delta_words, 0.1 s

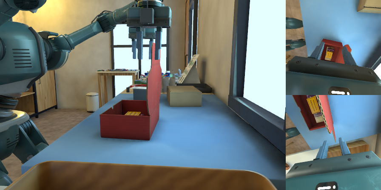R 16 -4 605, -3 100 1, 98 3 -20, 36. L -2 -2 947, -3 100 1, 98 3 -20, 58. Base. Camera 250, 0 17 99, 100 1 0

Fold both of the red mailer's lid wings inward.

R down 1 near 2 tipaway 0 L right 34 near 22 tipaway 0 close 22 B500500500
